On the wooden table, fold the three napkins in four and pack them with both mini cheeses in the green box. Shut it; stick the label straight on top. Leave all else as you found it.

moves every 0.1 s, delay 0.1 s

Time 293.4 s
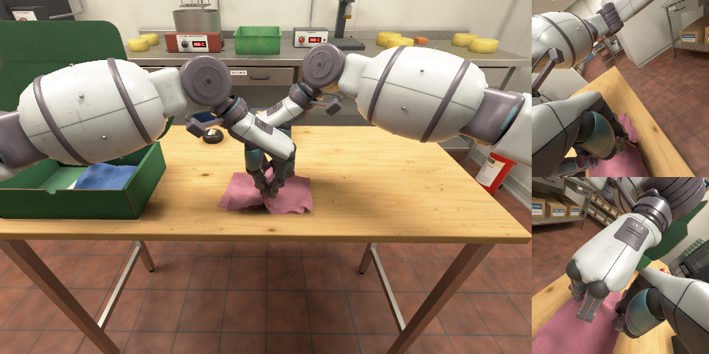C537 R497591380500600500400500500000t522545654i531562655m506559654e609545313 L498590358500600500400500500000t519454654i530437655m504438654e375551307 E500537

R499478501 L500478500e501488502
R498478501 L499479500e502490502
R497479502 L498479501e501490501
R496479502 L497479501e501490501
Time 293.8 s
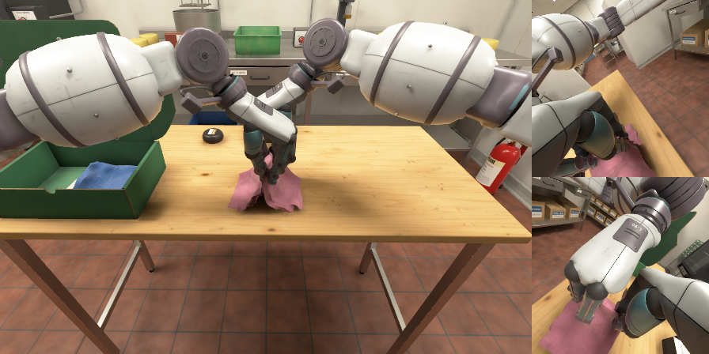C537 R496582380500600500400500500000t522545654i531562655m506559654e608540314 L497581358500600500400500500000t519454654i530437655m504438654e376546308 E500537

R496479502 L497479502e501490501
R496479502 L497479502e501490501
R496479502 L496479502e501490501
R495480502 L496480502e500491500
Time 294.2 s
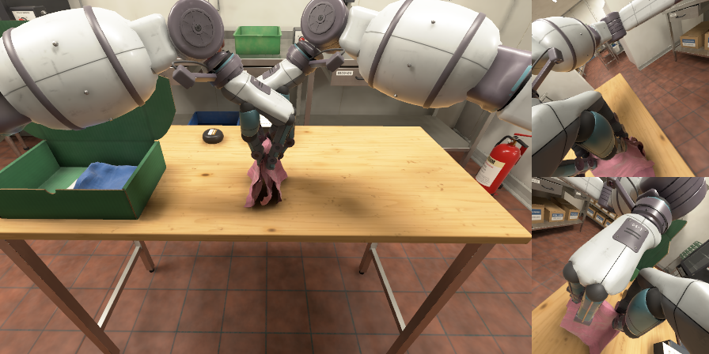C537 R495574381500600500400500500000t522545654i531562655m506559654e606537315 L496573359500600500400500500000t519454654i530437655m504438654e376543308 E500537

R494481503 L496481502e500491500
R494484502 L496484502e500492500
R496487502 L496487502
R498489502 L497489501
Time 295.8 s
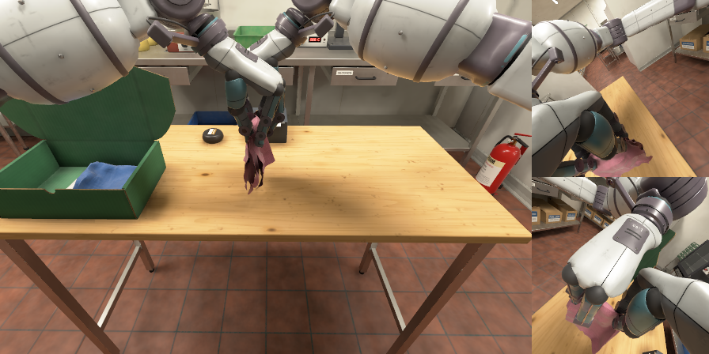C537 R489562382500600501400500501000t522545654i531562655m506559654e600531317 L490562360500600501400500500000t519454654i530437655m504438654e374538306 E500537

R485500501503502500500 L485500501501500500500
R483500500503502500500e492494503 L483500501501500500500e487498490
R482500500503502500500e492495503 L480500500501500500500
R480499500503502501500e490495504 L478500500502500500500
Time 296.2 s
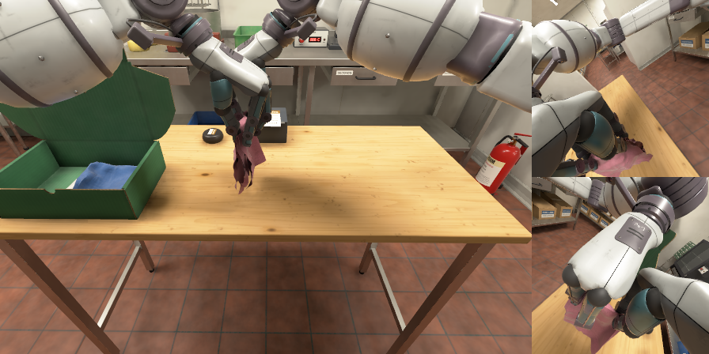C537 R482563383500600505400500505000t522545654i531562655m506559654e596530319 L483562361500600502400500500000t519454654i530437655m504438654e368539302 E500537

R477501500503503501500 L476501501502500500500
R475500500503503500500 L476500501502500500500
R474502499503503500500 L474501500
R474501500504503501500 L473501500502500501500
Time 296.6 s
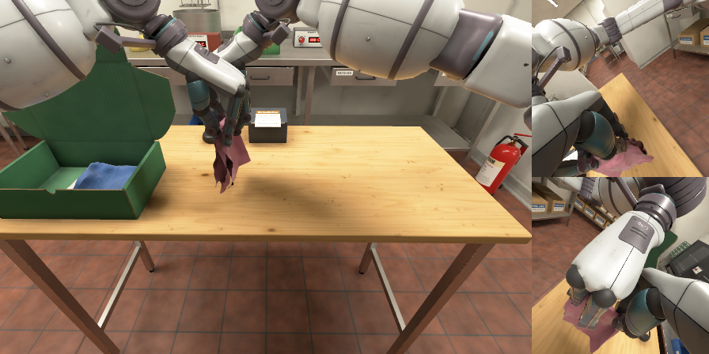C537 R473563383500600508400499508000t522545654i531562655m506559654e592528321 L474562361500600505400500500000t519454654i530437655m504438654e363540298 E500537

R474501500504503501500e486492504 L472500500
R473500500503503500500 L473500500501500500500
R473500499502502500500 L473500500501500500500e485500484
R473501500 L472501500e485499484
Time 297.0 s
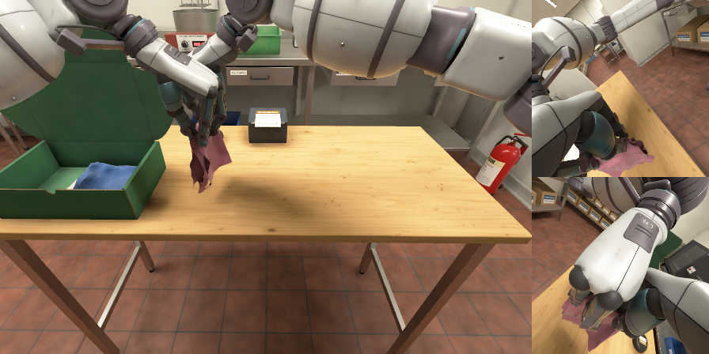C537 R460563383500599513401499513000t522545654i531562655m506559654e583525323 L461563361500600508400500501000t519454654i530437655m504438654e355541290 E500537

R473501500 L472501500e487500486
R473502500 L473502501e488502486
R473501501 L473501501e488501485
R472501500 L473501500
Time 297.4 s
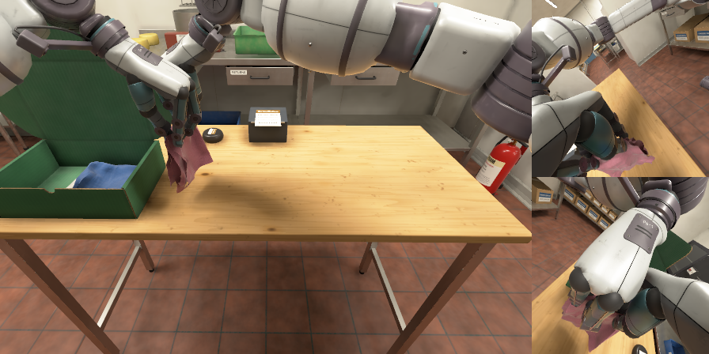C537 R450563383500599514401498513000t522545654i531562655m506559654e575525325 L451563361500600508400500500000t519454654i530437655m504438654e351541285 E500537

R472503499 L472502499
R473503500 L473502500
R473503501 L473503501
R473503500e474498503 L473503501
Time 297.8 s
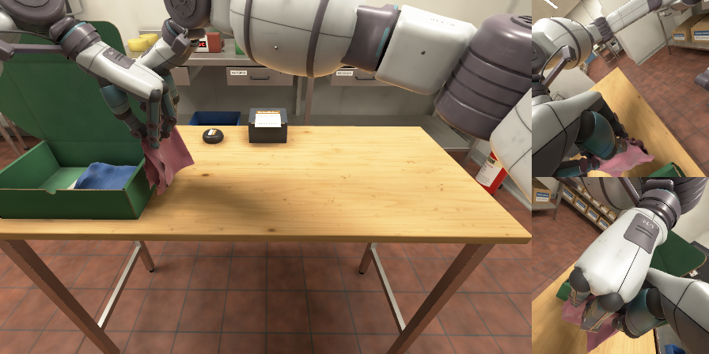C537 R437565383500599514401498513000t522545654i531562655m506559654e562525328 L437564361500600508400500500000t519454654i530437655m504438654e345543278 E500537

R472504500e474497502 L472504500
R472505500e474501502 L472506499
R473508500e475503501 L473507500e490501485
R474508500e476502501 L473507501e492499487
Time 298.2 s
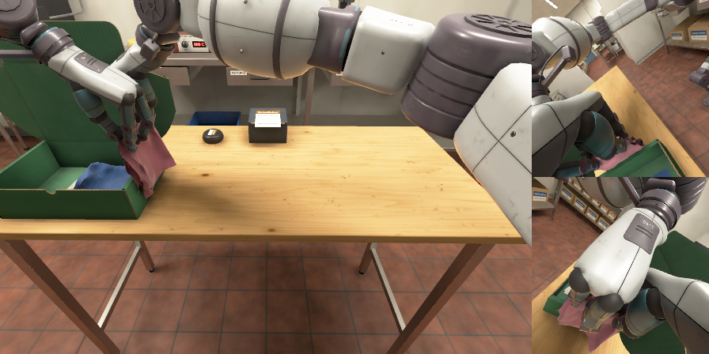C537 R426566383500599514401498513000t522545654i531562655m506559654e553525328 L427565361500600508400500501000t519454654i530437655m504438654e342544273 E500537

R475508500e476503500 L474508501e492501487
R475510500e476505500 L476511500e493503488
R477511500e478506500 L477511500
R479514500e481505499 L478513500
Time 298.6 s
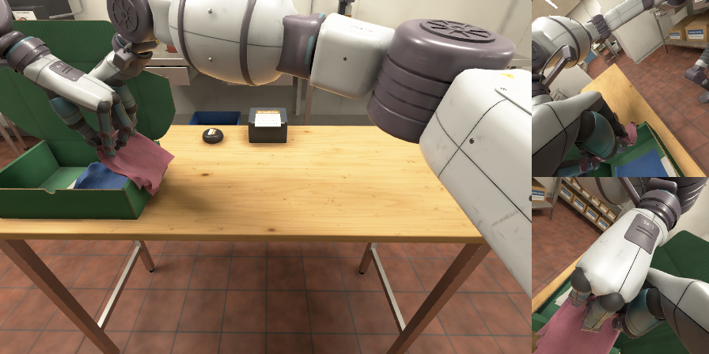C537 R414570383500599514401498513000t522545654i531562655m506559654e540527328 L415570361500600508400500501000t519454654i530437655m504438654e338544266 E500537

R481517500 L481517500
R482520500 L483520500
R483522501 L482522500
R483521500 L483521501
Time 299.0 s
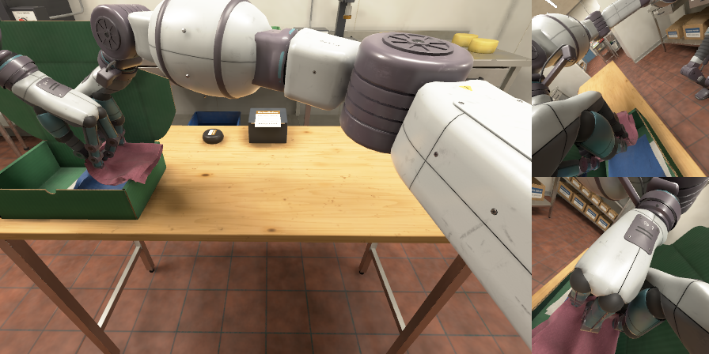C537 R405578383500599514401498513000t522545654i531562655m506559654e532531328 L406577361500600508400500501000t519454654i530437655m504438654e336547262 E500537

R484518500 L484518500
R484516500 L484515500
R485513500 L485513500
R486512500 L487512500
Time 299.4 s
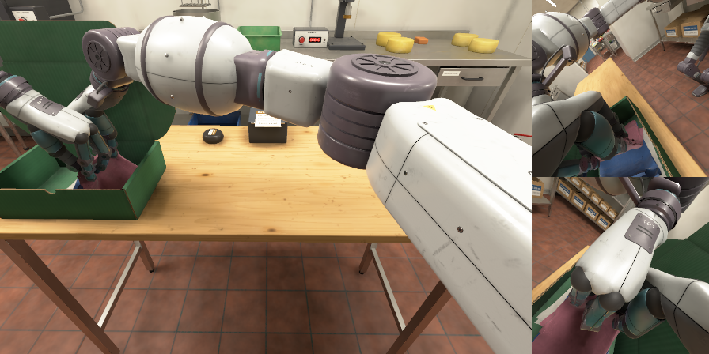C537 R399585383500599514401498513000t522545654i531562655m506559654e527535327 L400584361500600508400500501000t519454654i530437655m504438654e335548260 E500537

R489510500 L488511500
R490509500e489502498 L489509500
R491508501e489501498 L491507500
R492506500 L492506500
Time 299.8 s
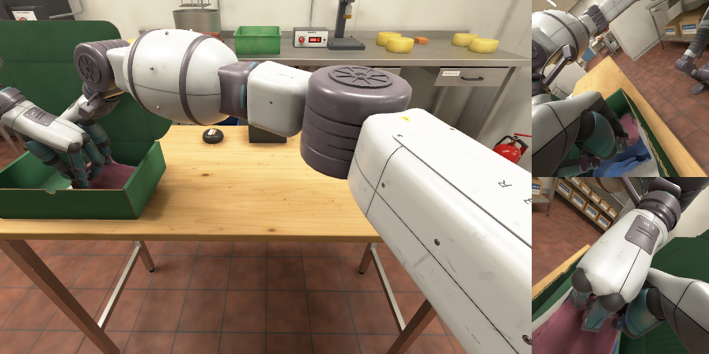C537 R394590383500599514401498513000t522545654i531562655m506559654e520537325 L394589361500600508400500501000t519454654i530437655m504438654e334550257 E500537

R493505499 L493505500
R495504500 L495504500
L498502500
hold
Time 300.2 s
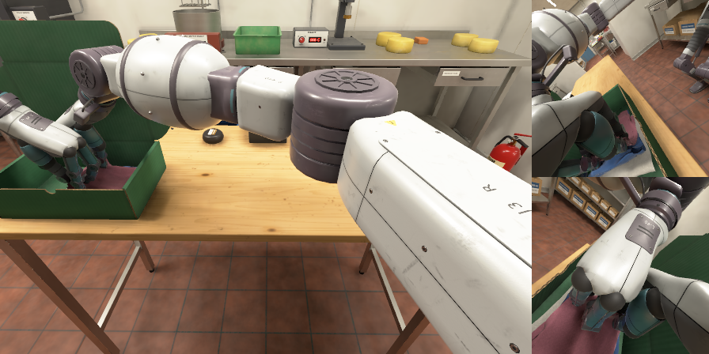C537 R391592383500599514401498513000t522545654i531562655m506559654e518538325 L392591361500600508400500501000t519454654i530437655m504438654e334550257 E500537

hold
Rt503535485i497477489 Lt506465485i498524489
Rt502524490i498487494m501499497 Lt505476490i499514494m502503497
Rt500504497i499508501m500513501 Lt503497497i500493500m501489500
Rt499488500i499518500m500522501 Lt502513500i499483500m501484500
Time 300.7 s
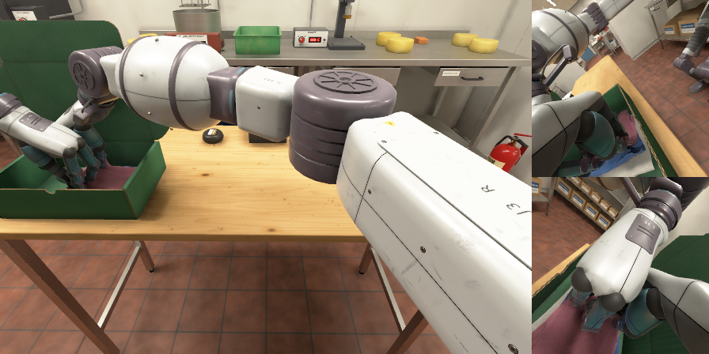C537 R391592383500599514401498513000t522546654i531563655m506560654e518538325 L392591361500600508400500501000t519453654i530437655m505438654e334550257 E500537

Rt499484500i499520500m500520500 Lt502517500i498480500m501485500
Ri500518499m500515500 Lt501517501i499483499m500486501
Rt500494500i500507499m500506500 Lt500507500i500493499
Lt500501500m500496500
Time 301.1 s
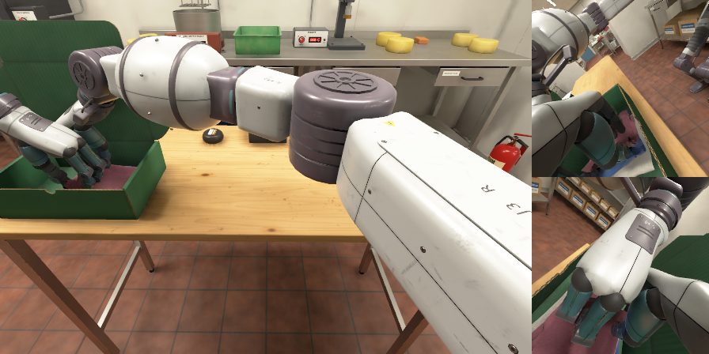C537 R391592383500599514401498513029t521533653i529583655m506582654e518538325 L392591361500600508400500501028t522467653i529417655m506420654e334550257 E500537

hold
Ri500499500
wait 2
R499500500 L499500500
R497500500 L496500500
R494499500 L493499500
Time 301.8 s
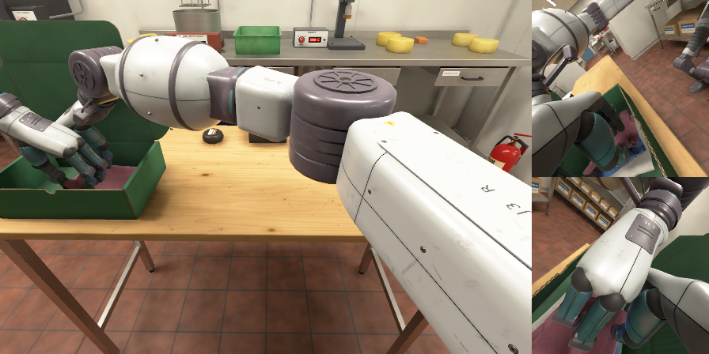C537 R391592383500599514401498513032t521532653i530584654m506584654e518538325 L392591361500600508400500501032t522468653i530416654m506416654e334550257 E500537

R490498500 L490498500
R488497500 L489497500
R487495500 L488495499e498495496
R488492500 L488492500
